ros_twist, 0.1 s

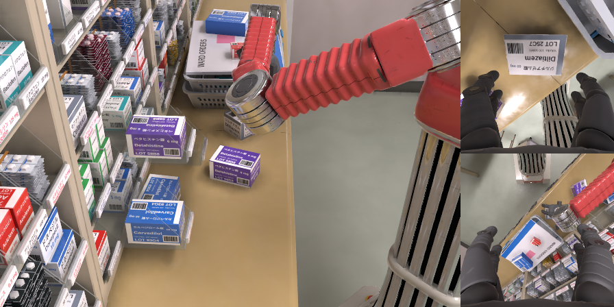R 516 51 472, 0 0 -100, 0 100 0, 126, tips 18 -74 147, 18 74 147, -18 74 147, -18 -74 147. L 519 156 89, 0 4 -100, -4 -100 -4, 126, tips 18 72 147, 18 -71 147, -18 -71 147, -18 71 147. Camera -354 1009 806, 62 -53 -58, -66 -76 -1

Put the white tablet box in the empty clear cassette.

right_twist: {linear: {x: 0.000, y: 0.000, z: 0.000}, angular: {x: 0.00, y: 0.00, z: 0.00}}
right_gripper: {position: 0.126}
right_thumb: {thumb_x: 0.000, thumb_y: 0.000, thumb_z: 0.000}
right_index: {index_x: 0.000, index_y: 0.000, index_z: 0.000}
right_middle: {middle_x: 0.000, middle_y: 0.000, middle_z: 0.000}
right_ring: {ring_x: 0.000, ring_y: 0.000, ring_z: 0.000}
left_twist: {linear: {x: 0.104, y: 0.008, z: -0.071}, angular: {x: 0.00, y: 0.00, z: 0.00}}
left_gripper: {position: 0.126}
left_thumb: {thumb_x: 0.000, thumb_y: 0.000, thumb_z: 0.000}
left_index: {index_x: 0.000, index_y: 0.000, index_z: 0.000}
left_middle: {middle_x: 0.000, middle_y: 0.000, middle_z: 0.000}
left_ring: {ring_x: 0.000, ring_y: 0.000, ring_z: 0.000}
